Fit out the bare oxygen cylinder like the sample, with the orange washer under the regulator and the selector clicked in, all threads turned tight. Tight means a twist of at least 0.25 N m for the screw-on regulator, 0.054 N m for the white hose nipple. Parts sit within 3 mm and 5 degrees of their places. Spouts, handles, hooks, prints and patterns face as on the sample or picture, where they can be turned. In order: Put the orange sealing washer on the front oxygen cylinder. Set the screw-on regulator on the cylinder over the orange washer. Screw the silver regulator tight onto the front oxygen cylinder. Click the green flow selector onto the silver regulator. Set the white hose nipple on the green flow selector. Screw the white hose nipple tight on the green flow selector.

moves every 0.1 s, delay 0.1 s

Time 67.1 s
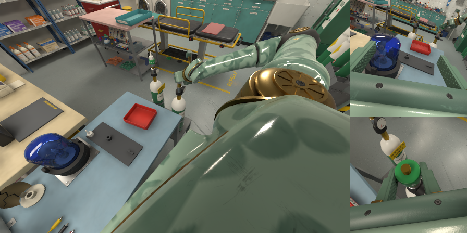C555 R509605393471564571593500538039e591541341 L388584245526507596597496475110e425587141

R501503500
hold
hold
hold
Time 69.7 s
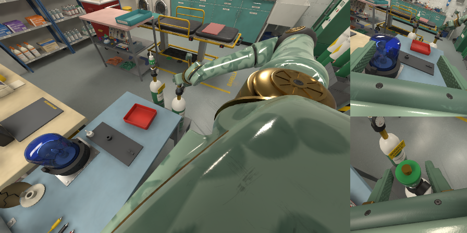C555 R509607393472564572593499537058e589541342 L388584245526507596597496475110e425587141

hold
R500498499
R500493499
R501487499
R501480498
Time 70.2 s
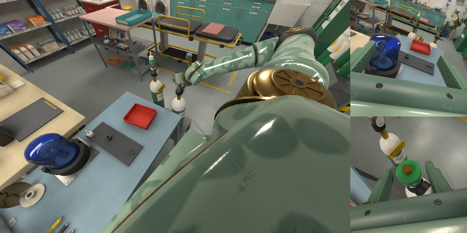C555 R509606392472564571593500537058e590541341 L388584245526507596597496475110e425587141

R501475497
R501476497
R501482498
R501491499
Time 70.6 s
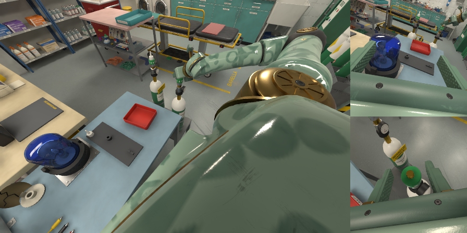C555 R510597391472564571593500537058e593541339 L388584245526507596597496475110e425587141

R500497500
hold
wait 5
R500500501
hold
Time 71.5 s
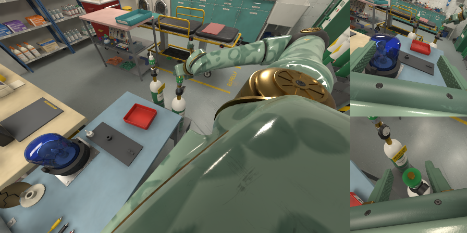C555 R510595391472564572593500537058e594541338 L388584245526507596597496475110e425587141

hold
hold
R494499495499498500500
R486499490499497500497
R474498484498494499500
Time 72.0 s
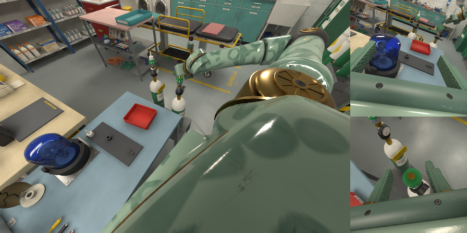C555 R509595391471564571592500538058e593541338 L388584245526507596597496475110e425587141

R463497478498492498500
R453498471497489498500
R446499466497488498500
R442501464497487498500e451495527
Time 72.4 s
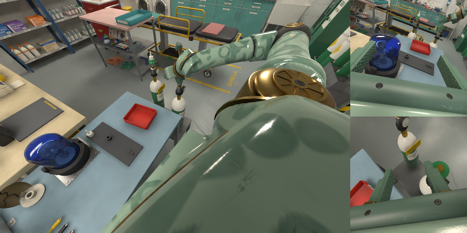C555 R495594382465567565588499548055e584540346 L388584245526507596597496475110e425587141

R441503464497487499496e445494524
R442505465498487499500e444494520
R443509464498486500500e444497515
R444511464499486500500
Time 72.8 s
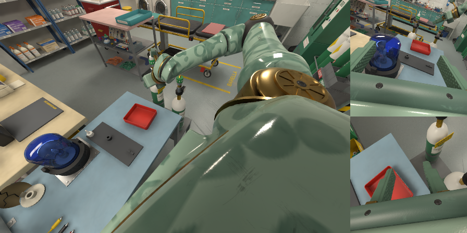C555 R470595368455570556577499563051e562538356 L388584245526507596597496475110e425587141

R444514464499486501500
R444516465499487501500
R445519465499487501497
R446521466500487502500
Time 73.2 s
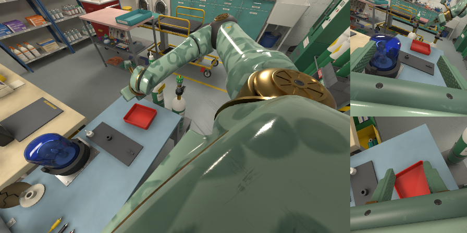C555 R447601353445571545564500577051e538539359 L388584245526507596597496475110e425587141

R447523467500487502500
R448525467501487503500e452517485
R448526468501487503500
R449529468501488503500
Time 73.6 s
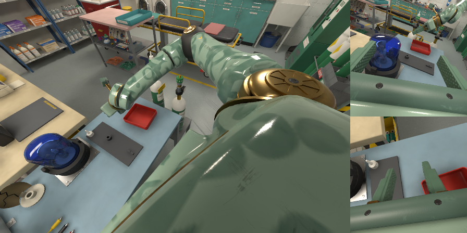C555 R424611339437569535549501587048e516546354 L388584245526507596597496475110e425587141

R452530470501489503500
R458527473501490504500
R465523478501491504500
R474517484501494503500
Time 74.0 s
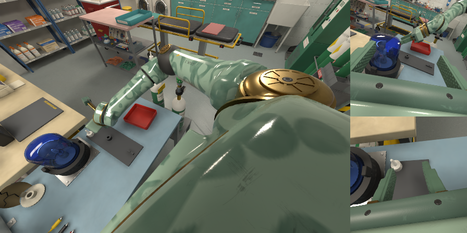C555 R404623327430566525534501594048e499555345 L388585245526507596597496475110e425587141

R483511491501496502500
R492505497
R499502500
hold
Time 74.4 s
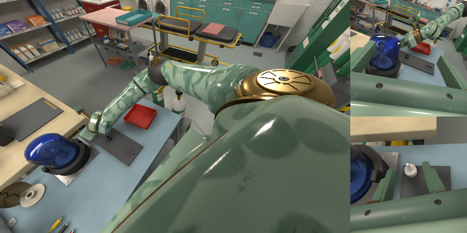C555 R395628322426564521528500596048e493560339 L388585245526507596597496475110e425587141

hold
R499505500
R497512500500500500497
R493519501
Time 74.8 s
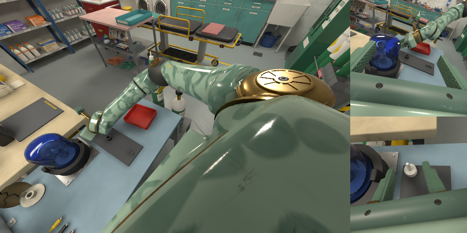C555 R395629322426564521528501596048e493560339 L388585245526507596597496475110e425587141

R490522503
R491520502
R494515502
R497507501
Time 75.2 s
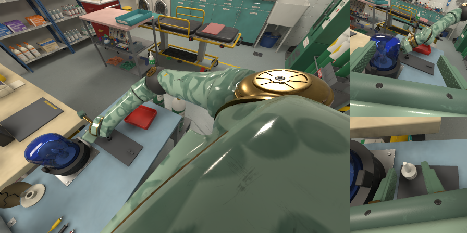C555 R392638323426564521528501596045e490566333 L388585245526507596597496475110e425587141

hold
R500500500
R501500500500500500490
hold
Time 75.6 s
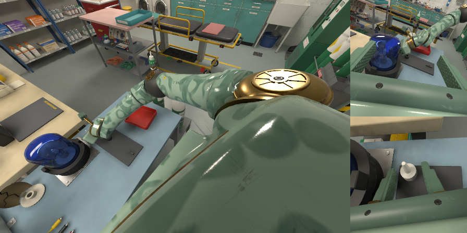C555 R391640323426564521528500596045e490567332 L388585245526507596597496475110e425587141

hold
hold
R500499500500500500484
hold
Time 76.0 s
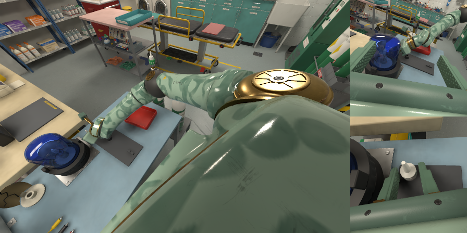C555 R391640323426564521528500596027e490567332 L388585245526507596597496475110e425587141

hold
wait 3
R500493500
R500484500
R502471502500502499500
